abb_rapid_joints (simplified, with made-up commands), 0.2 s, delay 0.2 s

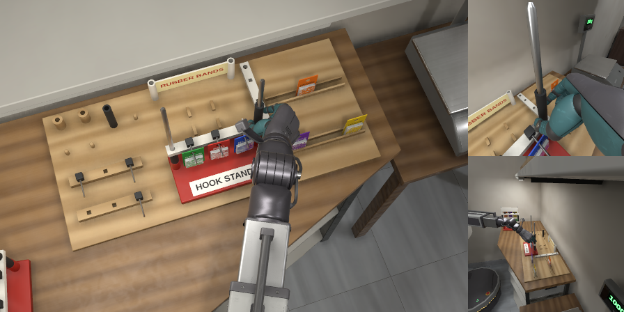R joints 31 90 90 2 -39 52, 704 -351 172, 60 23 -77, 34 -94 -2, 13, tips 15 25 122, 15 70 123, 6 36 87, -9 31 78, -19 32 70. Torso joints 636. Camera 230 -79 1324, 33 -15 -93, -39 -92 1
MoveAbsJ [31.2,90.3,89.6,2.1,-39.0,52.1], v10, fine, tool0;
g_MoveTo 13.1;
Set_thumb [14.9,24.9,122.0];
Set_index [14.8,69.7,122.7];
Set_middle [6.3,36.3,86.5];
Set_ring [-9.0,31.4,77.9];
Set_little [-18.5,32.0,69.7];
Set_torso [636.1];

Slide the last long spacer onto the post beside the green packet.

MoveAbsJ [33.0,91.5,76.1,4.2,-40.3,49.4], v300, fine, tool0;
Set_thumb [15.0,24.7,122.0];
Set_index [14.7,69.6,122.7];
Set_middle [6.2,36.4,86.7];
Set_ring [-9.2,31.4,78.0];
Set_little [-18.2,32.2,70.5];
